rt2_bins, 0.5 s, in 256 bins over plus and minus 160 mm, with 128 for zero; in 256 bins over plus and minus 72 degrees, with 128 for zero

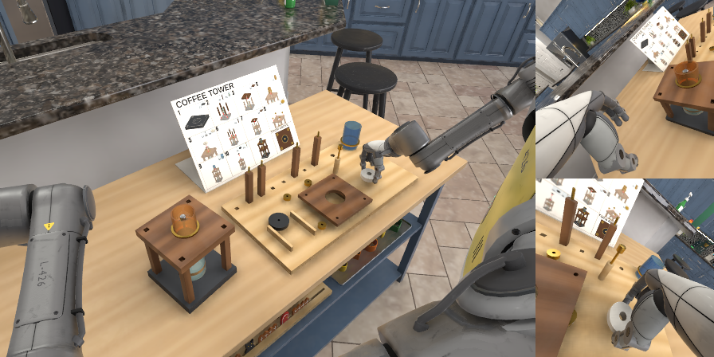R 437 -515 57, 0 0 -100, 80 -60 0, 32, tips 13 14 134, 17 78 135, 7 47 76, -11 44 68. L 726 285 262, 0 0 -100, -77 64 0, 60, tips 12 -13 134, 26 -89 135, 7 -89 135, -11 -44 71. Base. Camera 186 463 836, 42 -64 -65, -83 -56 2

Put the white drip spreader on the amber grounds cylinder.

0 142 164 184 128 128 135 212 128 128 128 128 128 128 128 128 123 128 129 124 128 128 128 128 128 128 107 128 128 128 128 128 128 128 128 128 128 128 128 128 128 128
